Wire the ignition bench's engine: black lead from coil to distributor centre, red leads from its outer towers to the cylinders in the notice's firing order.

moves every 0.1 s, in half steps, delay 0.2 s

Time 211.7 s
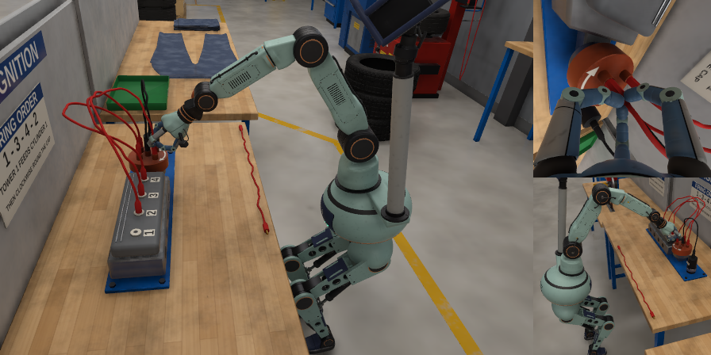C533 R415667549429571497429429498005t500494625i510506633m488507633e534582558

Ri480488484
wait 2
R499530502t500497503i482489486m517488487
R500522500t500491506i492494493m507494494
R500514500t500484508i504502497m496501498
R500506500t500483509i509504499m492503500
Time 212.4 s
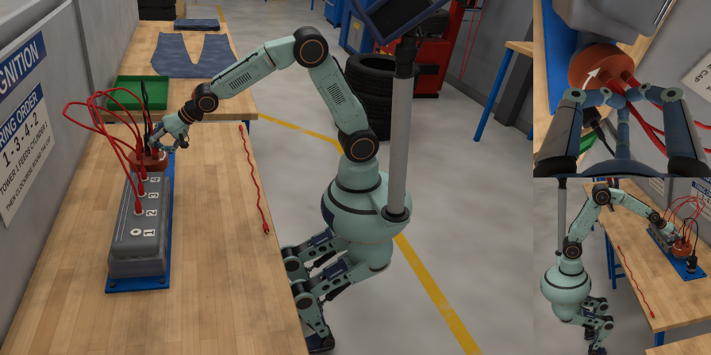C533 R415668549429571497429429498005t500496624i511507634m489508633e534582558

R506494499t500484507i510504499m491503500
R518482500t500493502
R543476502t500499500i503501500m497501500
R561474502
R576470496494506495500i499500500m501500500
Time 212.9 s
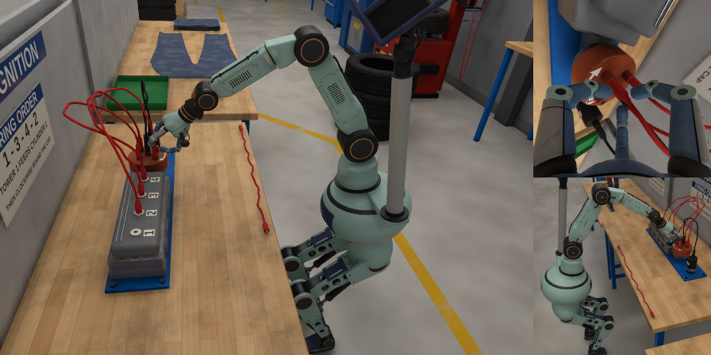C533 R417666549431572497428431498030t500476633i520511632m481511632e536581558

R586468488487512487500
R593482476478522479500
R599496468469530472500
R599504466467532467500
R600506464467532465500
